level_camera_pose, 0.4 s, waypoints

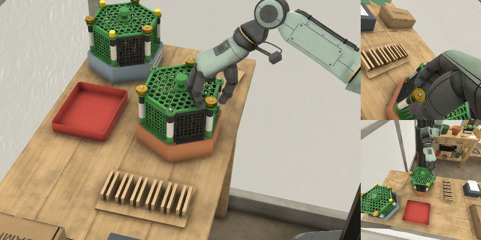R 101 850 1034, -2 100 0, -99 -2 -16, 35, tips 19 29 149, 31 83 150, 9 83 150, -13 49 79. Camera 1038, 2 67 75, 100 -3 0
R525712508498600500401498484035t500500500i500500500m500500500r500500500

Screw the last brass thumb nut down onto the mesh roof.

R525713508498600499431498427035m500501500
